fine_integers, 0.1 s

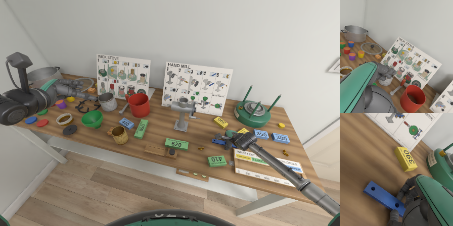R 470 -313 -3, -1 1 -100, 97 -23 -1, 10, tips 18 29 106, 18 64 108, 6 44 67, -10 40 59, -21 39 53. L 468 302 367, 58 -58 -57, -71 -70 -1, 96, tips 15 12 123, 21 -106 124, 4 -106 125, -13 -107 122, -28 -104 102. Base. Head 0 46. Camera 81 0 649, 70 0 -72, 0 -100 0
46986,-31325,-314,-24575,-19358,-63,967,1781,2908,10638,1759,6377,10780,630,4371,6655,-951,3996,5901,-2100,3919,5335,46840,30155,36666,23176,-9708,12131,9600,1507,1198,12309,2111,-10567,12423,398,-10621,12529,-1256,-10690,12154,-2812,-10440,10220,0,0,0,-23,7982

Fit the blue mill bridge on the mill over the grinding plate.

46993,-31424,857,-24575,-19355,-59,0,1847,4065,10094,1986,5073,10126,629,4370,6439,-955,4101,5679,-2097,4018,5198,46862,30147,36660,23176,-9708,12131,9600,1504,1196,12309,2112,-10563,12425,398,-10616,12531,-1257,-10692,12153,-2813,-10437,10222,7,-5,0,-25,7979
